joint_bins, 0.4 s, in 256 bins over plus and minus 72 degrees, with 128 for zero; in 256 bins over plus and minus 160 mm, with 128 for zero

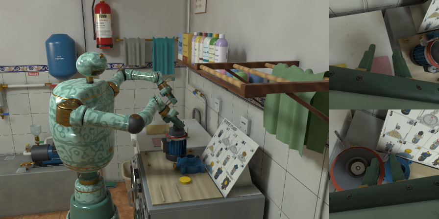R joints 84 -8 -82 83 65 -98 -114, 524 169 235, 67 24 -70, 65 -65 40, 24. L joints 54 103 -43 123 103 -65 -137, 432 457 299, 61 -3 -79, -5 -100 0, 37. Torso joints 373. Base. Camera 767 -1378 797, -21 94 -28, 98 21 0

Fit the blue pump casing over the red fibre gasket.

118 148 142 135 135 151 120 107 128 128 128 128 128 128 128 85 128 128 128 128
